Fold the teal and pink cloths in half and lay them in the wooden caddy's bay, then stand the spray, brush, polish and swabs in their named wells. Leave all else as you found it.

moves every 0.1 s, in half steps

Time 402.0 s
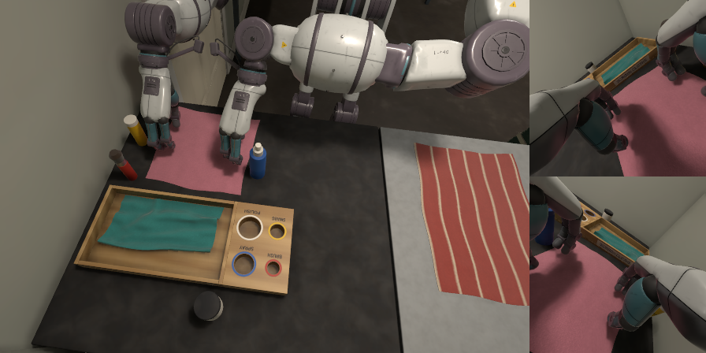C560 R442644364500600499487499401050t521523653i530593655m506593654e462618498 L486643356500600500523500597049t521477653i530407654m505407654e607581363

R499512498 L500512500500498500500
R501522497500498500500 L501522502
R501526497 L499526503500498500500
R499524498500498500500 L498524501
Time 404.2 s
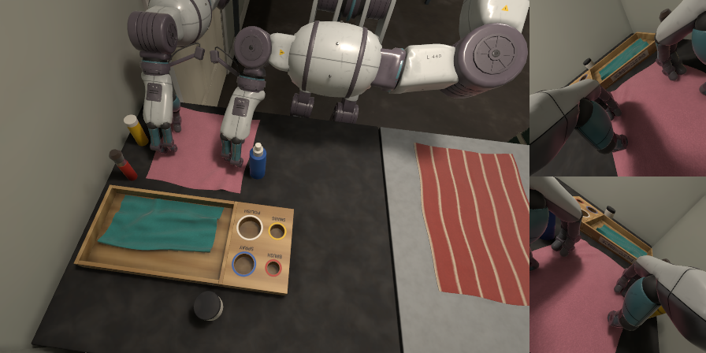C560 R442649364500600499489499401043t521525653i530589655m506589654e463618499 L486649357500600500522500598043t521475653i530412655m506411655e606584365

R502506506t500504500i500495500m500495500 L500506504t500495500i500505500m500505500
R500508504t500504500i500495500m500495500 L501506502t500496500i500505500m500505500
R500508504t500504500i500494500m500495500 L502506503t500495500i500505500m500505500
R500508507t500505500i500494500m500495500 L502506503t501495500i500505500m500505500
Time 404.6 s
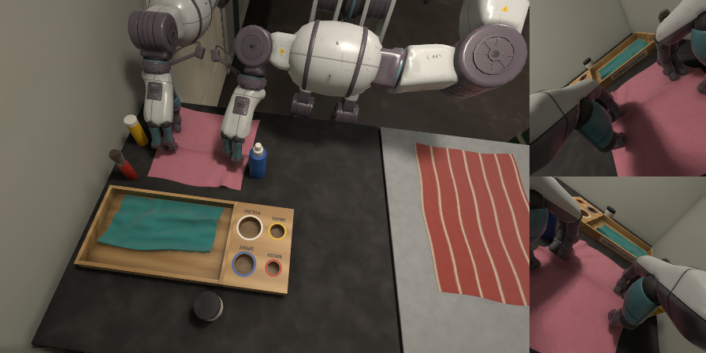C560 R442649365500600499489499401037t521528653i530587655m506584655e463618500 L486649358500600500522500598035t521471653i530416655m506416655e607585365

Rt500505500i500498500m500495500 L500506504t500495500i500505500m499505500
R500508507t500505500m500495500 Lt500495500i500506500m499505500
R500508507t500505500i500497499m500495500 L499506503t500494500i500506500m500505500
R500508507t500505500m500495500 L502506503t501494500i500507500m500506500
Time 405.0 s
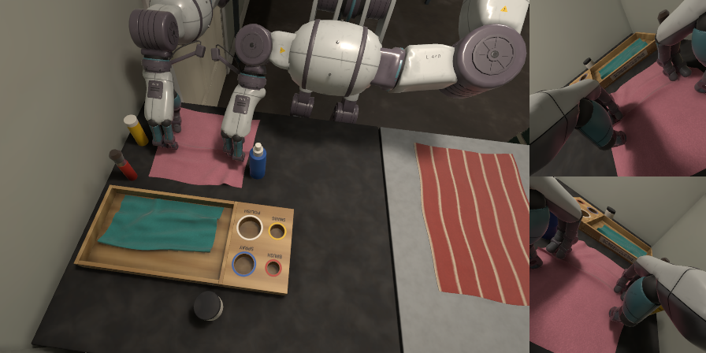C560 R442649366500600499489499401028t521534653i530588655m506577655e463618501 L486648359500600500522500598025t521468654i530421656m506423655e606585366

R502508506t500505500m500495500 L500508504t501493499i500508499m500506499
R500506504t500505500m500494500 L500508504t501492500i500509499m500506500
R500506504t500505500m500494500 L502506506502500499500i500510499m500505500
R499508506t501505500m500494500 L502506506t500494500m500505500
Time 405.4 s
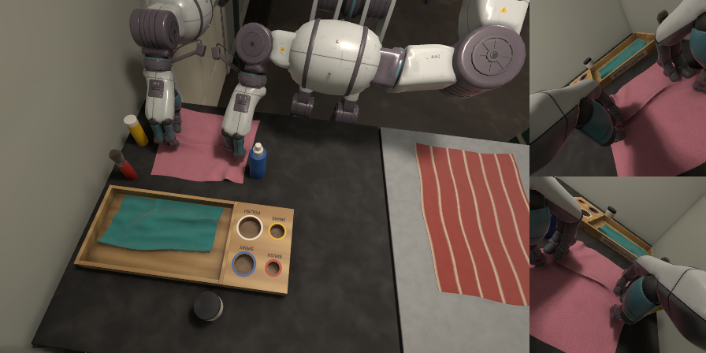C560 R442649366500600499489499401019t521540654i530585655m506573655e463618502 L487648359500600500521500598010t521460654i530429656m506430655e607585366

R500508507t501506500m500498499 L500508504t500493499i499508499m500505500
R500508507t500505500 L502508506t500493499i499509499m500505500
R500508507t500506500 L502506506t500492499i500504499m500505500
Rt500505500 Li500504498m500506499
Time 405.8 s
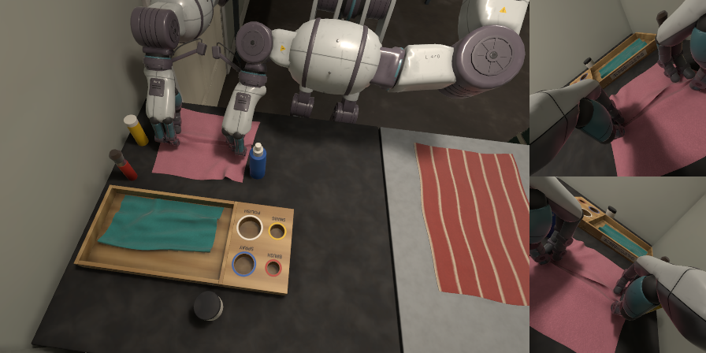C560 R443649368500600499489499401012t521546654i530585655m506571654e463618503 L487648360500600500521501598000t521455654i530435656m505433656e607585366

Rt500505500 Lt500494500i500502498m500502499
Rt500505500 L501508502t500494500i500497500
Rt500506499 Lt500493499i500495500
Rt501509497i500494499m500497499 Lt500491499i500495500
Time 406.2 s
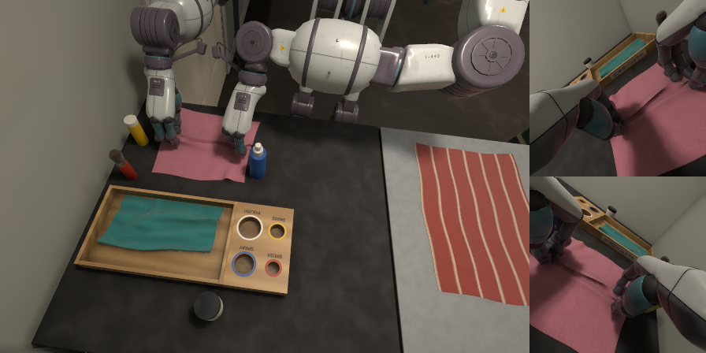C560 R443648368500600500489500401010t521548654i530585655m506571654e463618503 L487648360500600500522500598000t521453654i529438655m505433655e607585366

Rt502519493i500487497m500493498 Lt501489497i500506498m501505498
Rt503528488i500482495m501490496 L500508500t502480492i500513495m501508496
Ri500486496 Lt503470487i499518492m501512494
R498504501 Lt504469487i498518492
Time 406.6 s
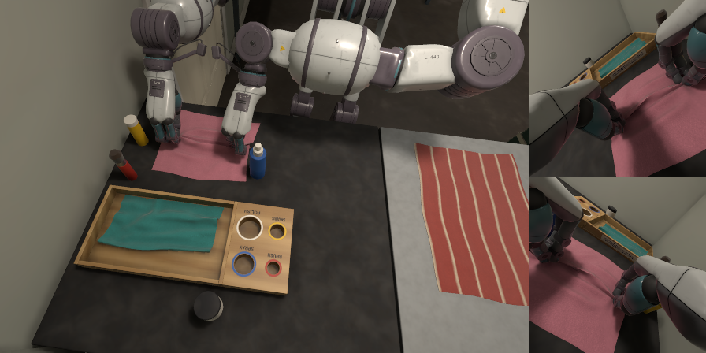C560 R442649367500600499489499401000t523559650i530576653m506567653e463618503 L486649360500600500522500598000t520450654i531441654m506436654e606586366

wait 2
Rm500493497
R500498500 L501500502
R500488500 L501488502
R498474501 L500474500
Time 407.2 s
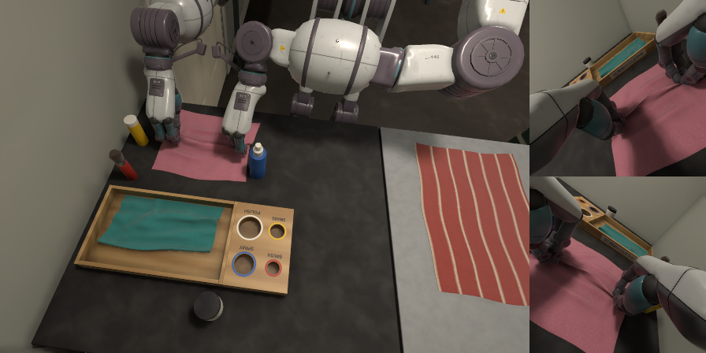C560 R442648368500600499489499401000t523564648i530574653m506565652e463618503 L487648361500600500522500598000t520450654i532442653m505437654e607586366

R498464501 L501462497
R501462502 L500462500
R501468502 L501468502e496482491
R500478500i499489496 L500478500
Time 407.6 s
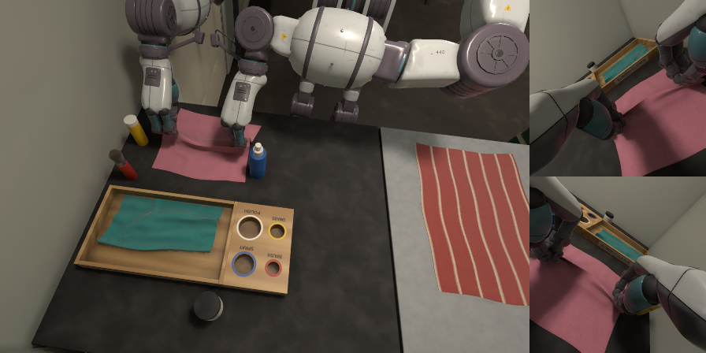C560 R442641368500600499489499401000t522565648i530576653m506563652e461616502 L487640361500600500521500598000t520450654i532442653m505437653e607583364

R499490498
R500500500t499486505i499503501m500504503
Rt499490505i500499501m500500503
Rt499488505i500499501m500501502
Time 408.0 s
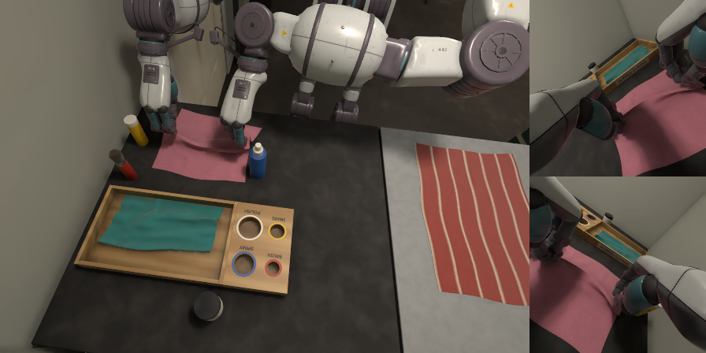C560 R442639368500600499489499401000t523559651i530577654m506564654e460616502 L487639360500600500521500598000t520450653i532442653m505437653e606582364

R500500500i500496501 L500500500
Ri500496500
Ri500495500
Ri500494499
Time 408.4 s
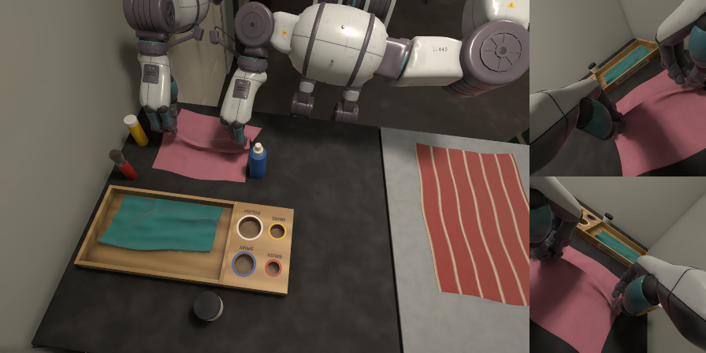C560 R442639368500600499489499401000t522552653i530572655m506564654e460616502 L487639360500600500522500598000t520450653i532442653m505438653e606582364

Ri500495500
Ri500495500
Ri500495500
Rt501509497i499495498m500498499
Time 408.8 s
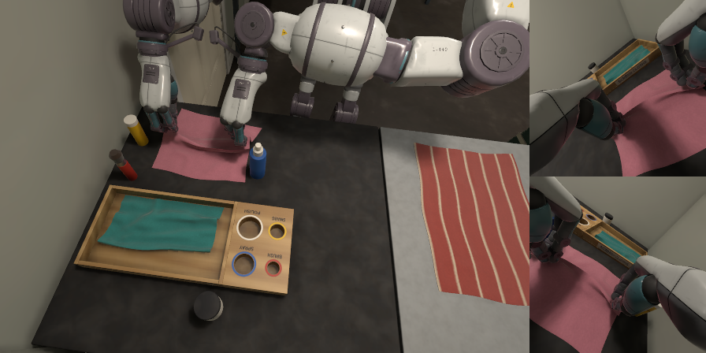C560 R442639368500600499489499401000t521551654i530567655m506564654e460616502 L487639360500600500521500598000t520450653i532442653m505438653e606582364

Rt501516494i499492496m500495498
Rt501512496i500494497m500497499
Rt501506498i500496499m500499500
Rt500501499i500499499m500501500
Ri500500499
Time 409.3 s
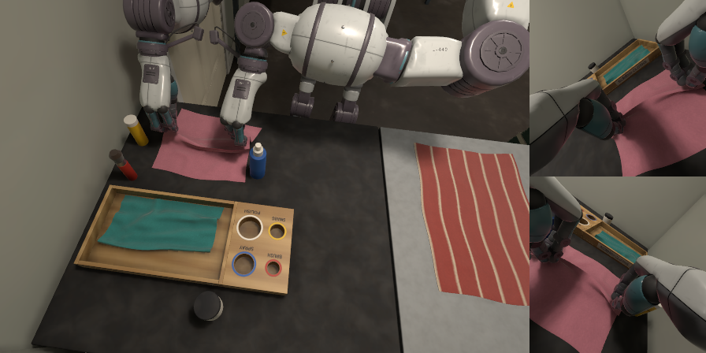C560 R442639368500600499489499401000t521553653i530567655m506563654e460616502 L487639360500600500521500598000t520450653i532442653m505438653e606582364

Ri500499499
Rm500499500
hold
Ri500498500
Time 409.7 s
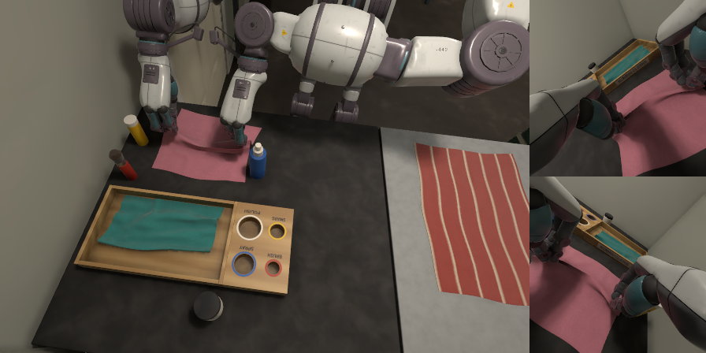C560 R442639368500600499489499401000t521553652i530568654m506563654e460616502 L487639360500600500521500598000t519448653i532442653m506440652e606582364

hold
Rt501503500 Lm501505498
hold
Lt502500500i498494501m500496502
hold
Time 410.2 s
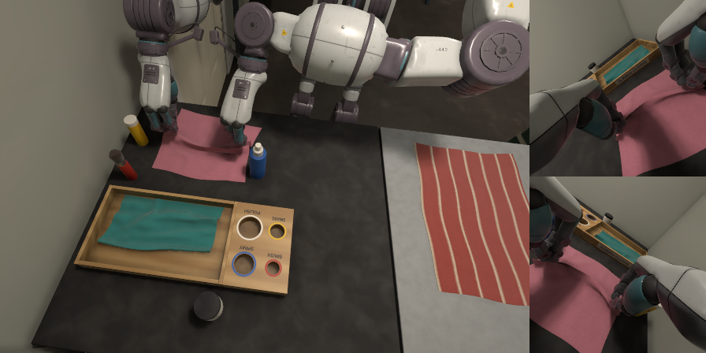C560 R442639368500600499489499401000t521553653i530568655m506563654e460616502 L487639360500600500521500598000t519448653i532442654m506440653e606582364

hold
Lt502491497i499504498m500501500
Lt502493498m500501500
Lt501498499i500501499m500499500
Lt501499500i500501500
Lt501499499
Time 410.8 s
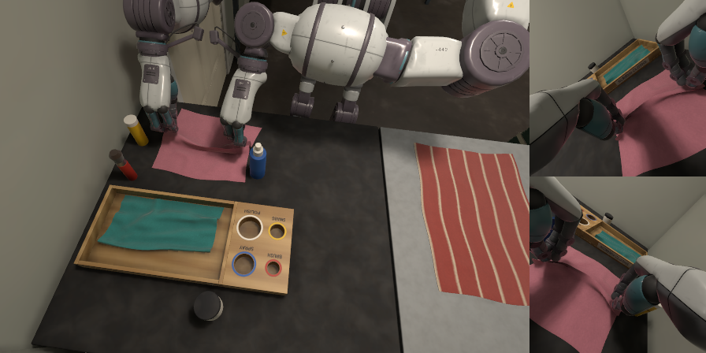C560 R442639368500600499489499401000t521553653i530568655m506563654e460616502 L487639360500600500521500598000t520448653i531435655m506436654e606582364

Lt501498499m500501500
Lm500501500
Li500502499
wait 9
Li500501499
Lt501498499i500501500
hold
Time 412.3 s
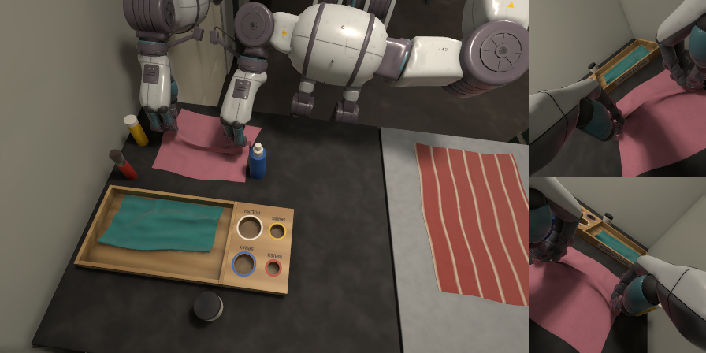C560 R442639368500600499489499401000t521553653i530568655m506563654e460616502 L487639360500600500521500598000t520448652i531435655m506437654e606582364

hold
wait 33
R500498500t500502499m500501500 L500498500498500501500m500499500
R500496500t500493500i500505500m500508501 L499494498t501504500i500495500m500494501
Rt501486501i500515501m500515501 L500494496t501514501i501483502m500489501
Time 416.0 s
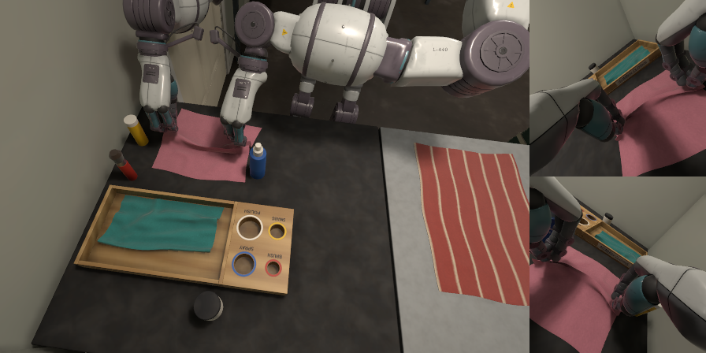C560 R442639368500600499489499401000t521552653i530569655m506566654e460616502 L487639360500600499521501598000t520449652i531435655m506435654e607582364

R499498498t500474500i500521501m500526500 L500496496t501519501i500483501m500486500
Rt500476500i499517500 L501500494t500516501i499484500m500487500
Rt499484500i500511499m500513500 L498500494t500509500i499493498m500489500
R502500499i500505499 L497502492i499496499
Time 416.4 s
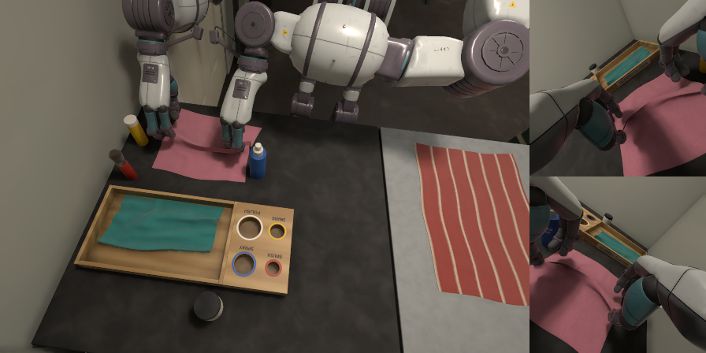C560 R442639367500600499489499401044t521525653i530590655m506591654e460616501 L487638359500600499521501598030t520468653i531416655m506419654e607581363

R502504499t500498500 L498504494t501501500i499499499m500496500
R499506498m500501500 L500506496
R500510500 L502510499
R500512500 L500512500
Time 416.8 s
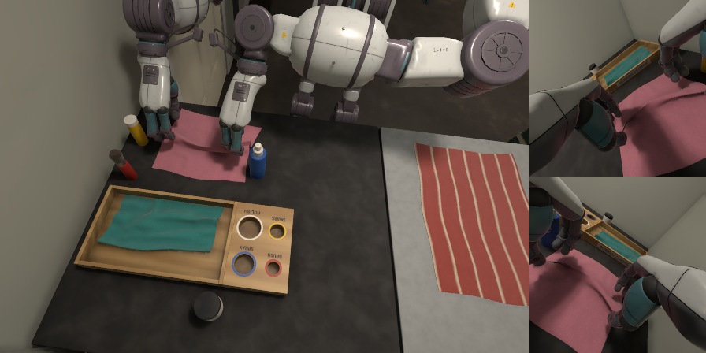C560 R442640367500600499489499401048t521524653i530592654m506592655e460616501 L486639358500600499522501598034t521469653i530415654m506415654e607582364

R500516500 L500516500
R500518500 L500518500
R500520500 L500522500
R500522500 L500522500
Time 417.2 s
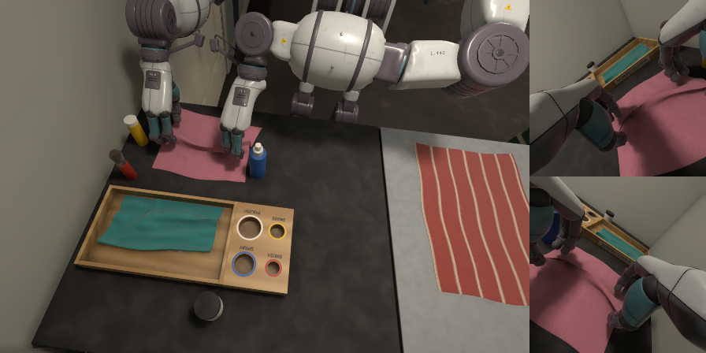C560 R442643367500600499489499401048t521524653i530592654m506592655e461617502 L486643358500600499521501598034t521469653i530415654m506415654e607584365

R500522500 L500520500e501502502
R500520500 L500518500
R500514500 L500514500
hold
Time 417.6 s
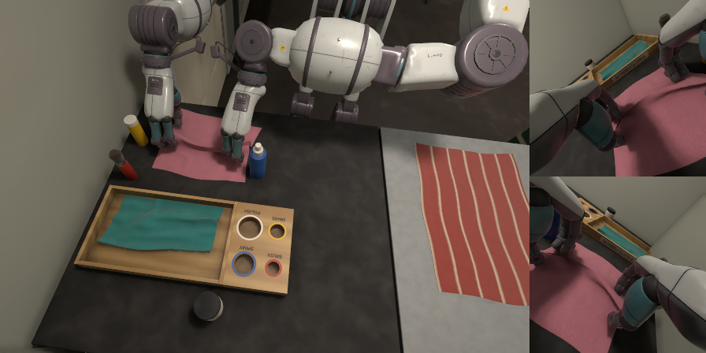C560 R442647367500600500489500401048t521524653i530592654m506592655e462617503 L486647358500600499521501598034t521469653i530415654m506415654e607584365

L500502500
R500500500
hold
hold
R500502500 L500502500
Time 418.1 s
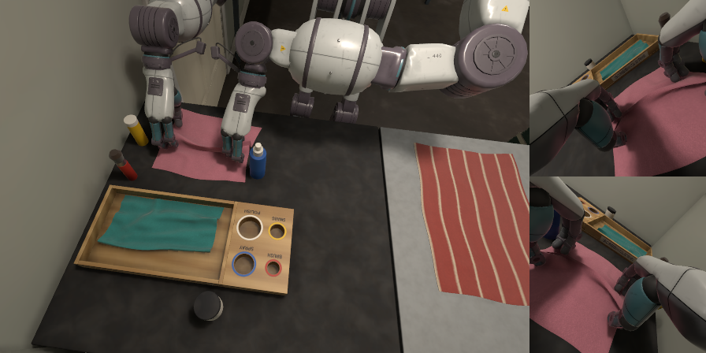C560 R442648367500600499489499401048t521524653i530592654m506592655e462617503 L486647358500600499521501598034t521469653i530415654m506415654e607585366

R500506500 L500506500
R500508500 L500508500
R500508500 L500506500
R500506500 L500506500
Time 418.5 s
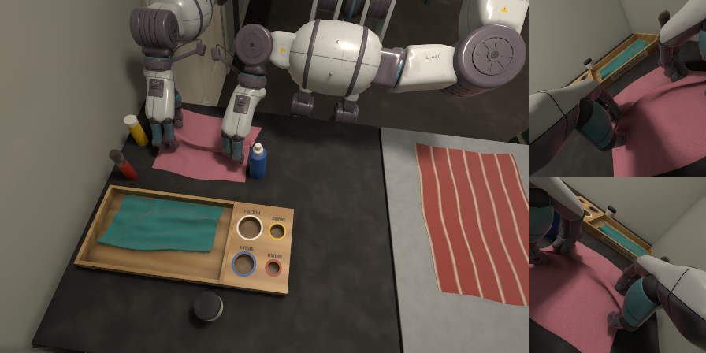C560 R442649367500600499489499401048t521524653i530592654m506592655e463617503 L486648358500600499521501598034t521469653i530415654m506415654e607585366

R500508500 L500508500
L500508500
hold
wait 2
R500506500
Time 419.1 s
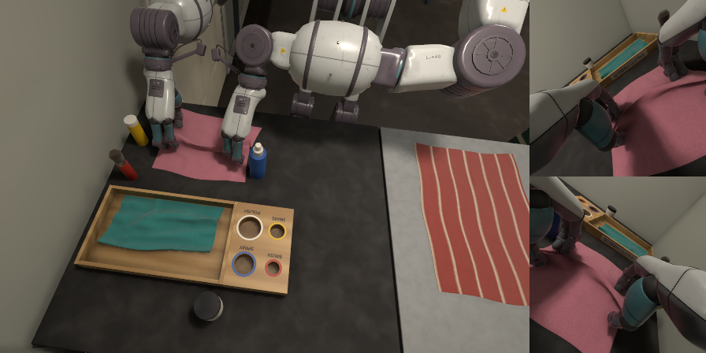C560 R442649367500600500489500401048t521524653i530592654m506592655e462617503 L486649358500600500522500598033t521468653i530415654m506415654e607585366

R500506500500500500500
Rt501500500
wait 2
Rt500503500i500497500m500496500 Lt501497500i500502500m500503500
R500506500502500499500t500505500i500495500m500495500 L501506497500500500500t500495500i500503500m500504500
Rm500495500 Lm500504500
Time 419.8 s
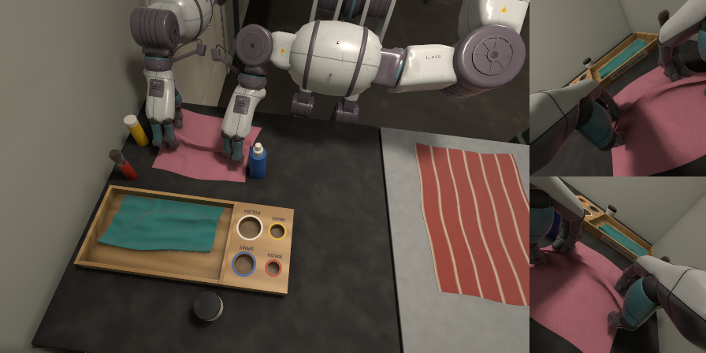C560 R442649367500600500489500401046t521525653i530591654m506591655e462617502 L486649358500600500522500598032t521468653i530416654m506416654e607585366

R499508498t500505500i500496500m500495500 L501506497i500503500m500505500
Rt500504500i500495500m500495500 Lt500495500i500503500m500505500
Rt500505500m500495500 Lt501494500i500503500m500505500
Rt500506500i500495500m500494500 L501508497499500498500i500504500m500505500
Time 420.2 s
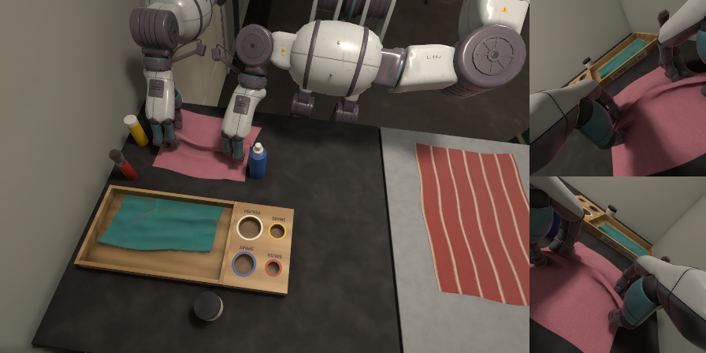C560 R442649367500600500489500401038t521528653i530586655m506586655e462617502 L486649358499600501522500598025t521466654i530419654m506422654e607585366

Rt501506500i500494500m500494500 Lt501493499m500505500
R500508500t501506500m500494500 L500506496t500492499i500504500m500505500
Rt500506500i500493500m500494500 Li500504500m500505500
Rt500505499i500492499m500494499 Lt500492499i500504500m500505500
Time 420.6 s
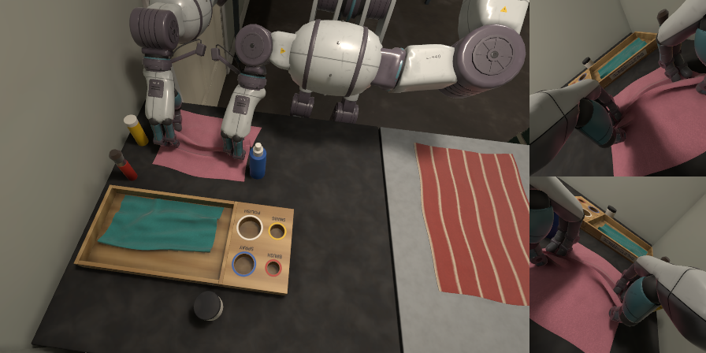C560 R442649367500600500489500401026t521535654i530584656m506578655e462617502 L486649359500600501522499598016t521463654i529424654m506429654e607585366

Rt500505500i500491499m500494500 L502506496t501492499i500504500m500505500
Rt500505500i500490499m500494500 Lt501492499i500504500m500505500
Ri500491499m500495500 Lt501492499i500504500m500505500
Rt500506499i500492499m500494499 L501508497t500493499i500504500m500505500
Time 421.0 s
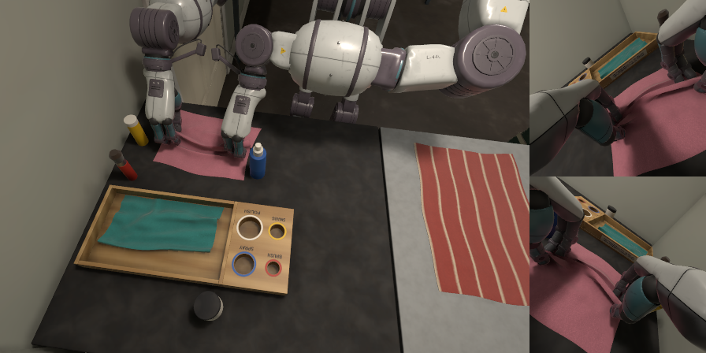C560 R442649367500600500488500401015t521539654i530577655m506572655e462617502 L486649359500600501522499598008t521459654i529428654m506435655e607585366

Rt500506500i500493500m500494500 Lt500493499i500505500m500504500
Rm500495500 Lt500493499i500505500
Rt500501500i500494500m500494500 Lt500493500i500506500
Rt500500499i500493499m500493499 Lt500496499i500506499
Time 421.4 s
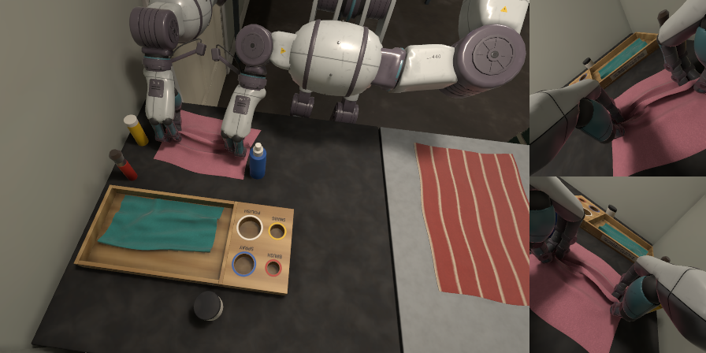C560 R442649367500600501489501401006t521541654i530569655m506566655e462617502 L486648358500600500522500598000t521455654i529433655m506438655e607585366

Ri500492499 Lm500502499
Rt500508498i500496498m500497498 L501508497t501486495i500509496m500505497
Rt502519495i499492496m501495497 Lt502476492i499515494m501508496
Rt503529490i499487493m501493495 Lt503468488i499519492m501510495
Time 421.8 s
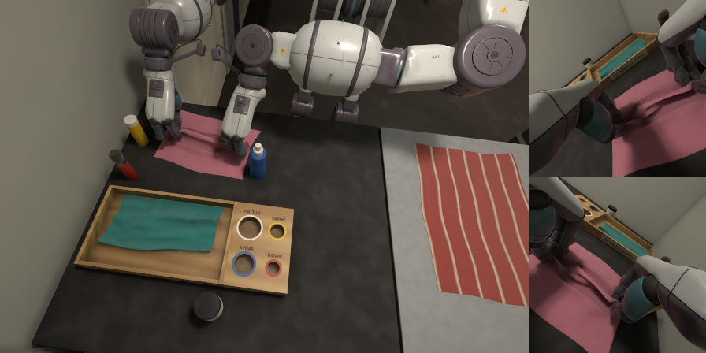C560 R442649367500600501489501401000t521541654i530562654m506562654e462617502 L486649358500600500522500598000t521455654i530435655m505438655e607585366

Rt503531489i499486494m501492496
Ri499485493
hold
R499500498 L501500497
R499486498 L501486497
